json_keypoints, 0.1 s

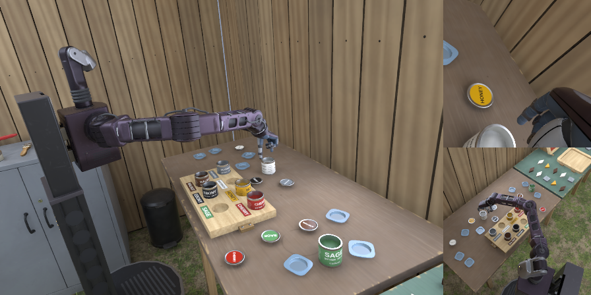R 587 -394 912, -1 0 -100, 98 21 0, 44, tips 13 0 105, 12 78 105, 5 36 62, -8 34 55, -18 32 50. Base. Camera -158 -1182 1374, 52 77 -36, 79 -59 -12
{"arm": {"points": [587.8, -393.7, 1032.4, 555.7, -400.3, 912.5, 618.6, -386.7, 912.3], "thumb": [12.7, 0.4, 104.5], "index": [12.3, 78.4, 105.3], "middle": [5.1, 36.4, 62.1], "ring": [-8.1, 33.6, 55.2], "little": [-17.8, 32.4, 49.9]}, "base": [0.0, 0.0, 0.000]}

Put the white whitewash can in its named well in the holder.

{"arm": {"points": [596.2, -390.6, 1027.1, 565.1, -398.4, 907.1, 627.6, -382.9, 907.1], "thumb": [12.5, -0.2, 104.6], "index": [12.4, 78.6, 105.3], "middle": [5.2, 36.9, 61.4], "ring": [-8.1, 33.6, 55.0], "little": [-17.4, 32.5, 49.3]}}
